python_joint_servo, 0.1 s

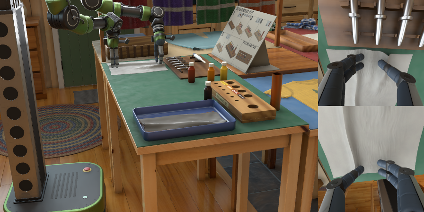R joints -53 10 74 30 -56 129, 339 200 828, -1 -1 -100, 7 -100 1, 31, tips 0 -24 146, 12 23 147, -12 23 147. L joints 7 21 59 39 -84 81, 579 215 827, -1 1 -100, 7 -100 -1, 31, tips 0 24 146, 12 -24 147, -12 -24 147. Torso joints 748. Base. Camera 325 -1885 1389, 11 93 -36, 99 -13 -3
right.servo_j([-0.929, 0.177, 1.286, 0.526, -0.976, 2.246])
right.gripper.move(0.031)
right.move_thumb(0.000, -0.024, 0.146)
right.move_index(0.012, 0.023, 0.147)
right.move_middle(-0.012, 0.023, 0.147)
left.servo_j([0.122, 0.359, 1.031, 0.686, -1.467, 1.415])
left.gripper.move(0.031)
left.move_thumb(0.000, 0.024, 0.146)
left.move_index(0.012, -0.024, 0.147)
left.move_middle(-0.012, -0.024, 0.147)
torso.move(0.748)
base.move(0.000, 0.000, 0.000)

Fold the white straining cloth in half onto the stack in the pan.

right.servo_j([-0.932, 0.178, 1.284, 0.519, -0.973, 2.254])
right.move_thumb(0.000, -0.025, 0.146)
right.move_middle(-0.012, 0.024, 0.147)
left.servo_j([0.120, 0.358, 1.031, 0.686, -1.464, 1.417])
left.move_thumb(0.000, 0.025, 0.146)
left.move_middle(-0.012, -0.023, 0.147)
